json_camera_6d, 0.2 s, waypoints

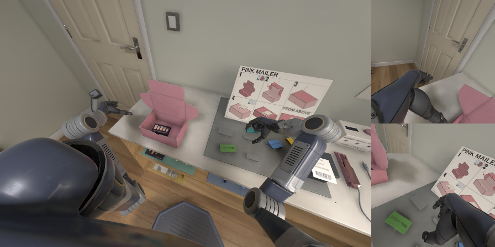R 308 50 582, -32 61 73, -8 -78 62, 42, tips 15 8 124, 15 86 125, 6 44 75, -10 40 66, -21 39 60. L -308 -73 603, 47 -9 88, 80 46 -39, 96, tips 15 12 123, 21 -106 124, 4 -106 125, -13 -107 122, -28 -104 102. Base. Head 22 50. Camera 587, 0 -64 -77
{"right": {"position": [0.308, 0.050, 0.582], "rotation": [-0.943, -0.143, -0.299, -0.078, -0.781, 0.619], "gripper": 0.042, "thumb": [0.015, 0.008, 0.124], "index": [0.015, 0.086, 0.125], "middle": [0.006, 0.044, 0.075], "ring": [-0.010, 0.040, 0.066], "little": [-0.021, 0.039, 0.060]}, "left": {"position": [-0.308, -0.073, 0.603], "rotation": [0.373, -0.882, -0.289, 0.797, 0.464, -0.386], "gripper": 0.096, "thumb": [0.015, 0.012, 0.123], "index": [0.021, -0.106, 0.124], "middle": [0.004, -0.106, 0.125], "ring": [-0.013, -0.107, 0.122], "little": [-0.028, -0.104, 0.102]}, "base": [0.000, 0.000, 0.000], "head": [0.388, 0.872]}

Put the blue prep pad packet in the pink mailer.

{"right": {"position": [0.360, 0.052, 0.585], "rotation": [-0.955, -0.088, -0.285, -0.114, -0.775, 0.622], "gripper": 0.042, "thumb": [0.015, 0.007, 0.124], "index": [0.015, 0.086, 0.125], "middle": [0.006, 0.044, 0.074], "ring": [-0.010, 0.041, 0.065], "little": [-0.021, 0.039, 0.060]}, "left": {"position": [-0.308, -0.073, 0.603], "rotation": [0.373, -0.882, -0.289, 0.797, 0.464, -0.386], "gripper": 0.096, "thumb": [0.015, 0.012, 0.123], "index": [0.021, -0.106, 0.124], "middle": [0.004, -0.106, 0.125], "ring": [-0.013, -0.107, 0.122], "little": [-0.028, -0.104, 0.102]}, "base": [0.000, 0.000, 0.000], "head": [0.388, 0.872]}
